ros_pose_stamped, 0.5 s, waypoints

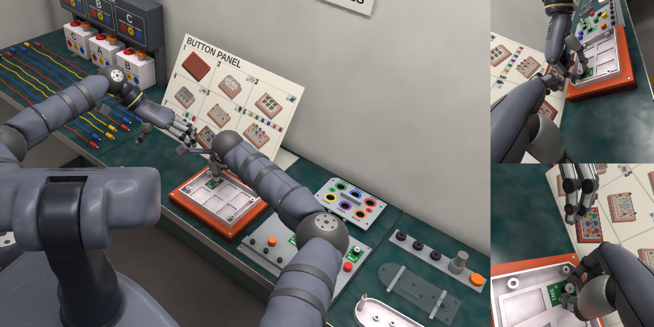R 606 174 895, 0 1 -100, 80 60 1, 6, tips 15 32 124, 15 62 125, 6 44 68, -10 41 61, -21 40 55. L 595 330 932, 5 -17 -98, -28 94 -17, 96, tips 16 33 110, 21 -126 110, 4 -127 112, -12 -128 108, -30 -122 87. Camera -136 -293 1724, 67 34 -66, 51 -86 6
right_pose: {position: {x: 0.6063, y: 0.1737, z: 0.8952}, orientation: {x: -0.448, y: -0.894, z: -0.005, w: 0.002}}
right_gripper: {position: 0.0060}
right_thumb: {thumb_x: 0.0149, thumb_y: 0.0317, thumb_z: 0.1241}
right_index: {index_x: 0.0154, index_y: 0.0617, index_z: 0.1250}
right_middle: {middle_x: 0.0063, middle_y: 0.0437, middle_z: 0.0683}
right_ring: {ring_x: -0.0096, ring_y: 0.0409, ring_z: 0.0612}
right_little: {little_x: -0.0213, little_y: 0.0404, little_z: 0.0549}
left_pose: {position: {x: 0.5950, y: 0.3296, z: 0.9317}, orientation: {x: -0.143, y: 0.986, z: -0.087, w: 0.011}}
left_gripper: {position: 0.0960}
left_thumb: {thumb_x: 0.0156, thumb_y: 0.0330, thumb_z: 0.1096}
left_index: {index_x: 0.0207, index_y: -0.1264, index_z: 0.1104}
left_middle: {middle_x: 0.0041, middle_y: -0.1267, middle_z: 0.1116}
left_ring: {ring_x: -0.0124, ring_y: -0.1275, ring_z: 0.1078}
left_little: {little_x: -0.0299, little_y: -0.1221, little_z: 0.0870}

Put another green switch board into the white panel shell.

right_pose: {position: {x: 0.6061, y: 0.1734, z: 0.8968}, orientation: {x: -0.448, y: -0.894, z: -0.006, w: 0.003}}
right_gripper: {position: 0.0120}
right_thumb: {thumb_x: 0.0148, thumb_y: 0.0272, thumb_z: 0.1241}
right_index: {index_x: 0.0151, index_y: 0.0659, index_z: 0.1250}
right_middle: {middle_x: 0.0063, middle_y: 0.0432, middle_z: 0.0708}
right_ring: {ring_x: -0.0096, ring_y: 0.0409, ring_z: 0.0632}
right_little: {little_x: -0.0213, little_y: 0.0399, little_z: 0.0574}
left_pose: {position: {x: 0.5952, y: 0.3288, z: 0.9316}, orientation: {x: -0.143, y: 0.986, z: -0.087, w: 0.011}}
left_thumb: {thumb_x: 0.0155, thumb_y: 0.0331, thumb_z: 0.1096}
left_index: {index_x: 0.0206, index_y: -0.1264, index_z: 0.1104}
left_middle: {middle_x: 0.0041, middle_y: -0.1267, middle_z: 0.1115}
left_ring: {ring_x: -0.0124, ring_y: -0.1276, ring_z: 0.1078}
left_little: {little_x: -0.0298, little_y: -0.1224, little_z: 0.0871}
